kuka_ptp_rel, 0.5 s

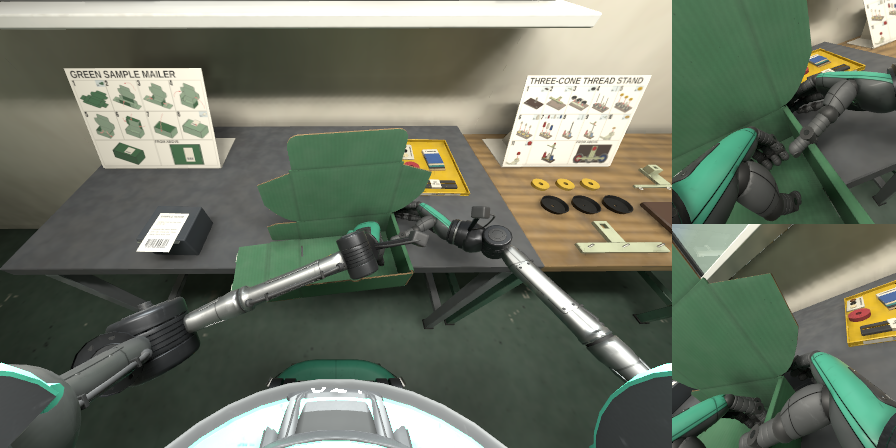R joints 4 45 -17 100 107 -35 1, 470 -145 843, -3 91 -41, 100 4 1, 96, tips 38 -12 122, 21 101 125, 4 101 125, -12 102 121, -28 101 104. L joints 35 15 -67 107 1 -77 82, 411 -110 807, 2 -34 -94, -100 -5 0, 44, tips 15 -17 125, 21 -76 126, 4 -77 125, -13 -77 122, -28 -79 109. Torso joints 260. Base. Head 0 47. Camera 121 0 1305, 60 0 -80, 0 -100 0

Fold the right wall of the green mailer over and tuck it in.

R: PTP_REL {A1 -0.12, A2 -0.20, A3 0.45, A4 -0.50, A5 0.66, A6 -0.56, A7 -0.74}
R: GRIP(87.6)
R: SET_thumb({thumb_x 1.1, thumb_y -0.5, thumb_z 0.0})
L: PTP_REL {A1 0.16, A2 -0.60, A3 -0.18, A4 -0.60, A5 -0.16, A6 -0.19, A7 -0.01}
L: GRIP(43.9)
SET_base({forward 0.1, left -46.1, turn_left 0.08})
